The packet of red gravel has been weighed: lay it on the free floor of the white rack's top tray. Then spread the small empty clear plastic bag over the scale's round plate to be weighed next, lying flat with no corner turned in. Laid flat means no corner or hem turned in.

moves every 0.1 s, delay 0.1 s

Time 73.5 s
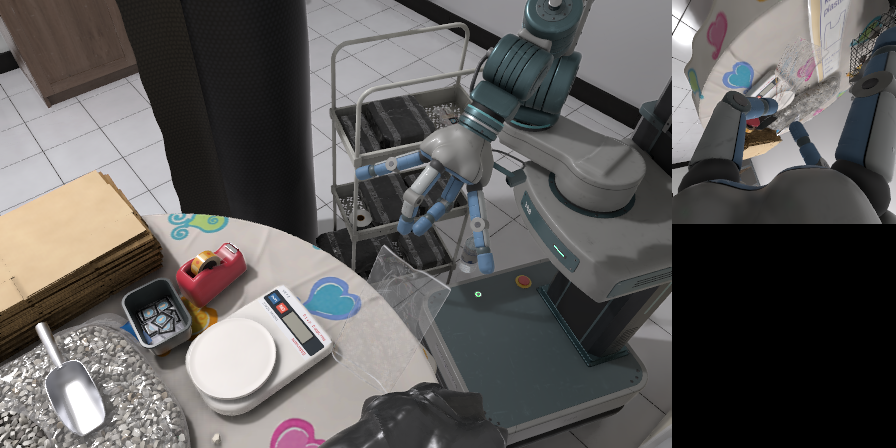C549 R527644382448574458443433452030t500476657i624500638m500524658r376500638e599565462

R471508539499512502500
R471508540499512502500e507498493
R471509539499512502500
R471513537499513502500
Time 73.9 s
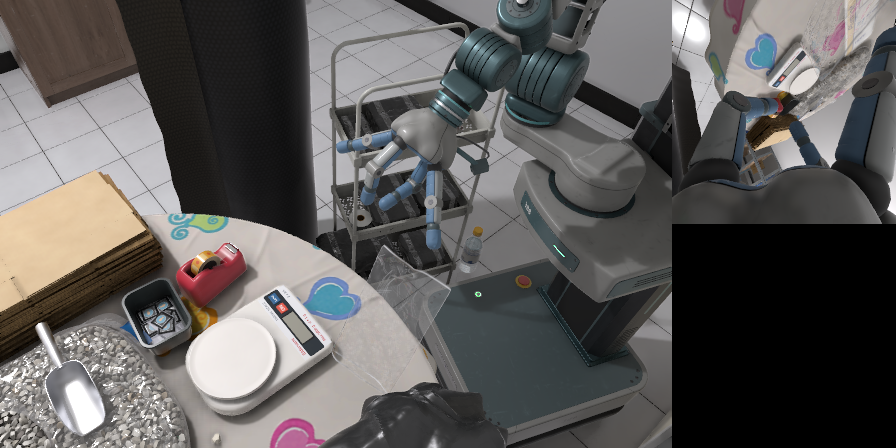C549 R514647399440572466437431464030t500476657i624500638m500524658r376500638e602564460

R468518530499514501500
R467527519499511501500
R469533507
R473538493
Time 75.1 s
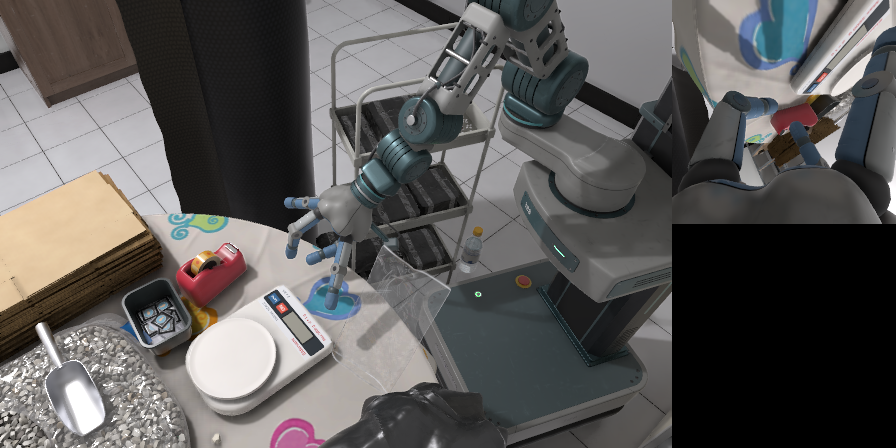C549 R483689391434571476433429476030t500476657i624500638m500524658r376500638e559582427

R493512481e491512485
R497506490e497507493
Re500502498
hold
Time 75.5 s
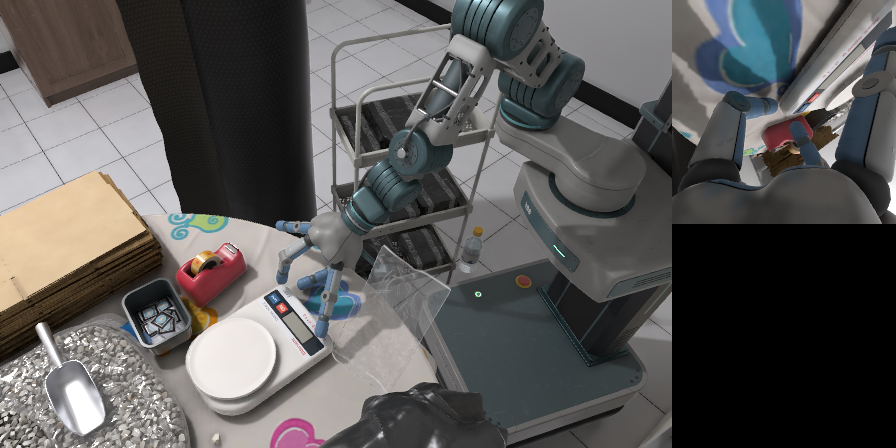C549 R481692386433571476433429476030t500476657i624500638m500524658r376500638e557586423

hold
hold
R499500499
R498501497
R497501496
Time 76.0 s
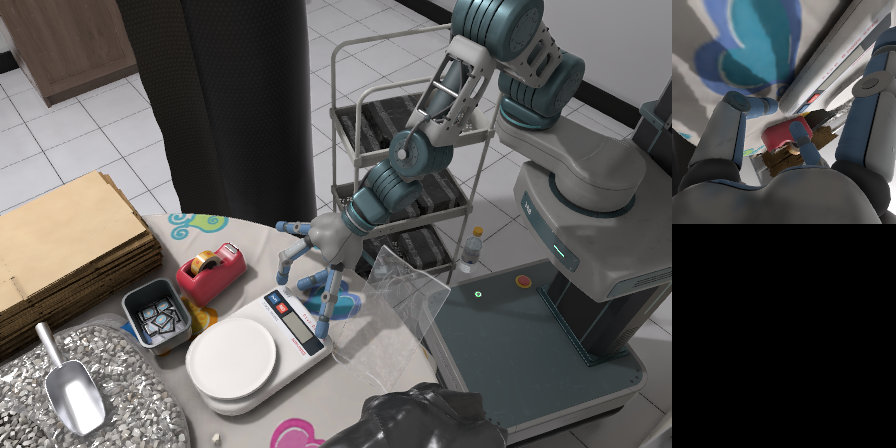C549 R481692385433571476433429476030t500476657i624500638m500524658r376500638e557586422

R497500496
R497500496
R497500496
R497500497
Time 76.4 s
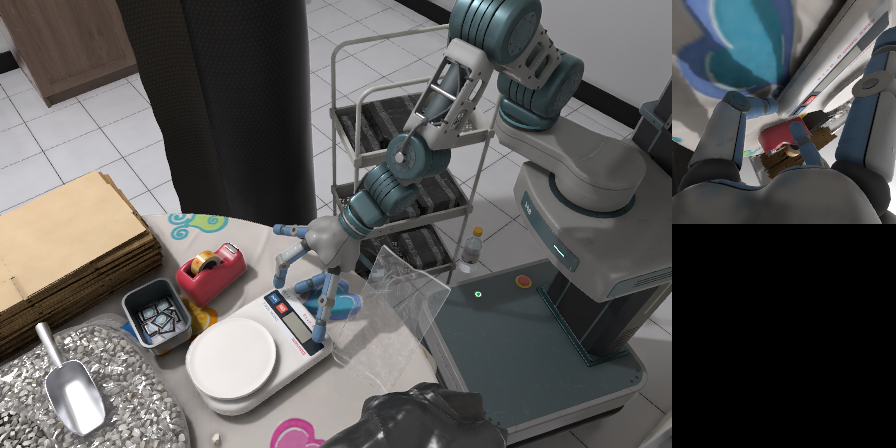C549 R480692384433571476433429476030t500476657i624500638m500524658r376500638e556586421

R497500497
R497500497
R496500497
R495499498
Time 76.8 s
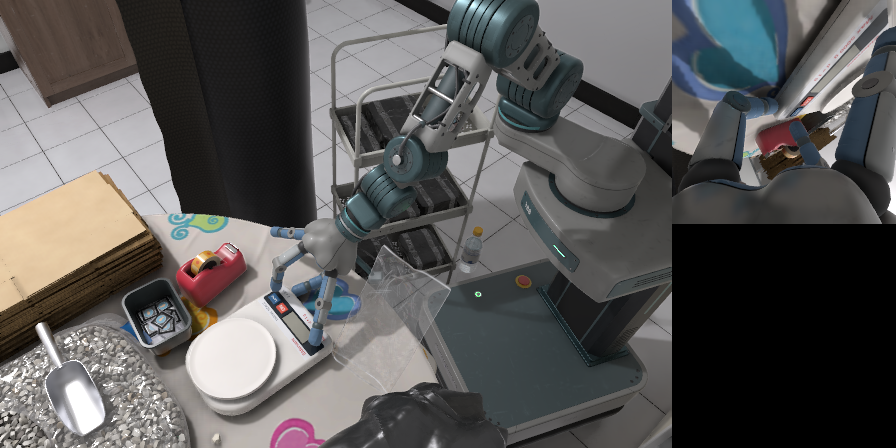C549 R478692383434571476433429476030t500475657i624500638m500524658r376500638e555587421

R494499498
R494500498
R495500498
R496500498
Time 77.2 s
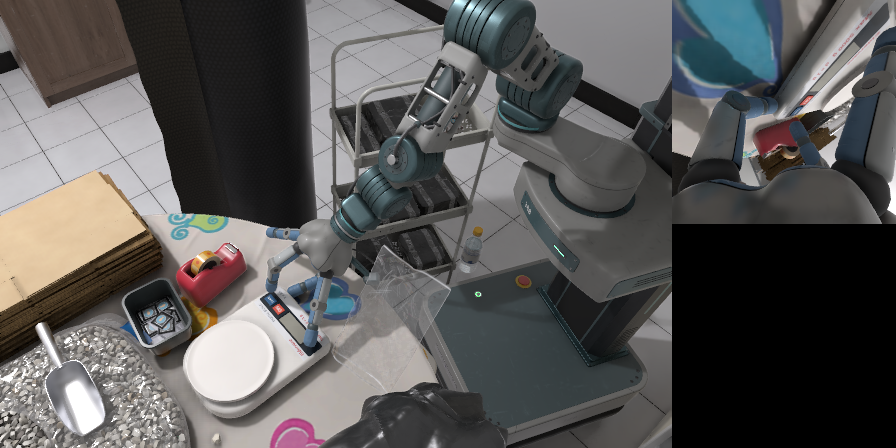C549 R476692382434571476433429476031t500475658i624500638m500524658r376500638e554587420

hold
hold
Rt500501500
hold
R501500502t500501500
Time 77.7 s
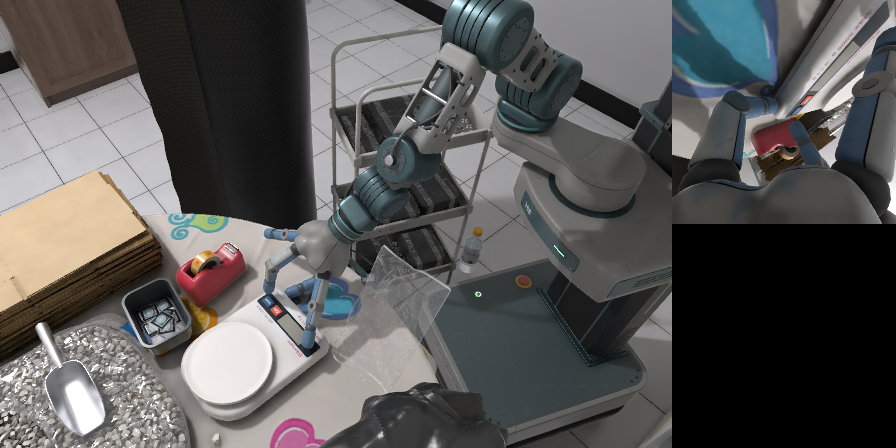C549 R476692382433571476433429476030t500475658i624500638m500524658r376500638e554588420

R505496507
R510492515
R516486524
R521482530t500499500
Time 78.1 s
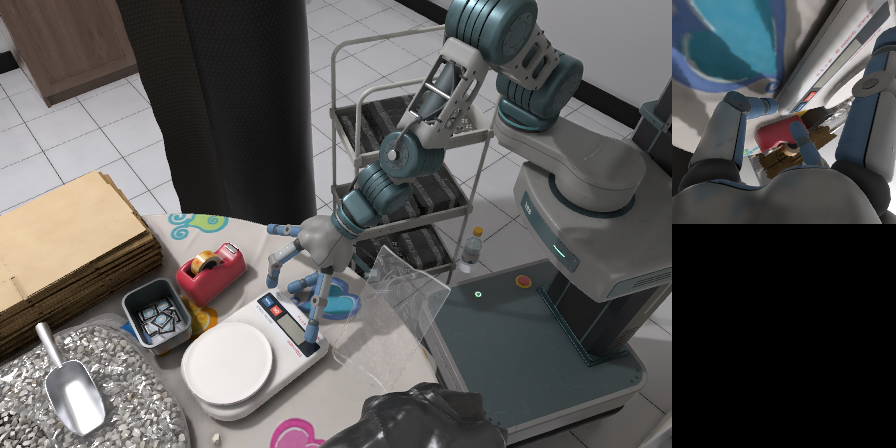C549 R479690386433571476433429476029t500476658i624500638m500524658r376500638e557584425

R524475533
R524470533
R523465530
R522461525
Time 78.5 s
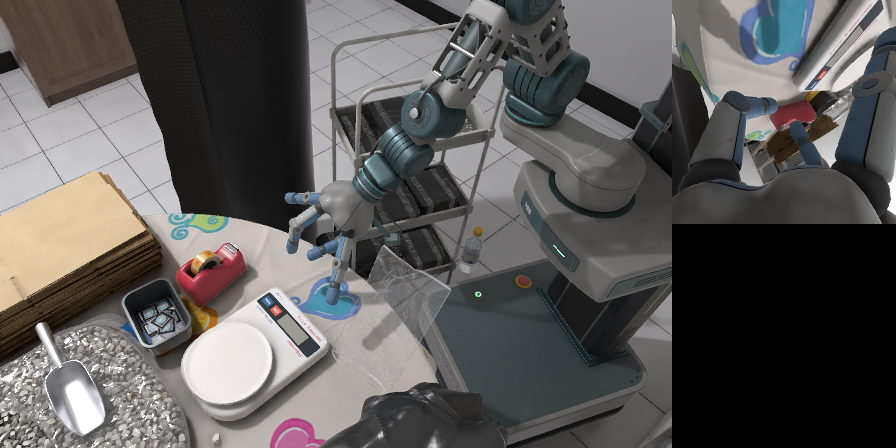C549 R488679400433570476434429476030t500475658i624500638m500524658r376500638e570574438

R521459523
R521458521
R525458515
R529460505501499500500t500501500m500499500
